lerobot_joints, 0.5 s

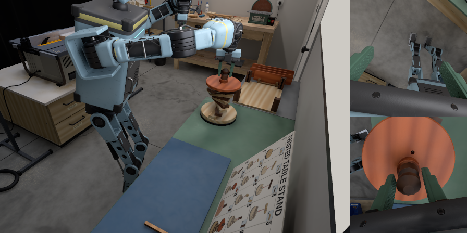R joints 114 7 -98 63 103 -89 -29, 548 -23 249, 0 0 -100, 100 -9 0, 43. L joints 121 57 -75 129 -63 106 -103, 305 238 351, 1 0 -100, 0 -100 0, 110. Torso joints 497. Base. Camera 422 -1058 687, -9 82 -57, 99 13 3
{"right_j1.pos": 114.3, "right_j2.pos": 6.6, "right_j3.pos": -98.1, "right_j4.pos": 63.0, "right_j5.pos": 103.5, "right_j6.pos": -89.2, "right_j7.pos": -29.2, "right_grip.pos": 39, "left_j1.pos": 120.9, "left_j2.pos": 57.2, "left_j3.pos": -75.4, "left_j4.pos": 129.3, "left_j5.pos": -62.8, "left_j6.pos": 106.0, "left_j7.pos": -102.7, "left_grip.pos": 100, "t1.pos": 497.1, "forward.pos": 0.0, "left.pos": 0.0, "turn_left.pos": 0.0}

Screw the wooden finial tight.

{"right_j1.pos": 113.1, "right_j2.pos": 6.7, "right_j3.pos": -95.7, "right_j4.pos": 62.9, "right_j5.pos": 101.4, "right_j6.pos": -90.7, "right_j7.pos": -90.1, "right_grip.pos": 39, "left_j1.pos": 120.9, "left_j2.pos": 57.2, "left_j3.pos": -75.3, "left_j4.pos": 129.3, "left_j5.pos": -62.7, "left_j6.pos": 106.0, "left_j7.pos": -102.6, "left_grip.pos": 100, "t1.pos": 496.9, "forward.pos": -0.1, "left.pos": -0.1, "turn_left.pos": 0.0}
